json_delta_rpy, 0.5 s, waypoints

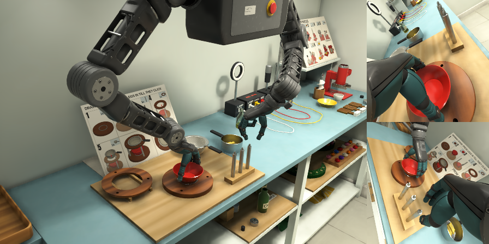R -35 -118 954, 0 1 -100, 77 64 0, 32, tips 15 23 125, 24 70 125, 7 70 125, -10 40 66. L 69 116 846, -2 4 -100, -25 97 4, 96, tips 16 15 122, 21 -109 122, 4 -103 125, -13 -101 121. Base. Camera -708 892 1538, 66 -63 -41, -69 -73 2

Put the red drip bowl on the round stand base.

{"right": {"position": {"x": -0.3, "y": -0.1, "z": 0.1}, "thumb": {"thumb_x": 0.1, "thumb_y": -0.1, "thumb_z": 0.0}, "index": {"index_x": -0.5, "index_y": -0.9, "index_z": -0.5}, "middle": {"middle_x": 0.0, "middle_y": 0.2, "middle_z": 0.1}, "ring": {"ring_x": 0.0, "ring_y": -0.1, "ring_z": 0.0}}, "left": {"position": {"x": -0.5, "y": -0.5, "z": -4.4}, "grip": 0.96, "thumb": {"thumb_x": -1.4, "thumb_y": -3.0, "thumb_z": 0.5}, "index": {"index_x": -0.5, "index_y": 3.5, "index_z": 1.5}, "middle": {"middle_x": 0.0, "middle_y": 3.0, "middle_z": 0.0}, "ring": {"ring_x": 0.5, "ring_y": 1.5, "ring_z": 1.0}}}
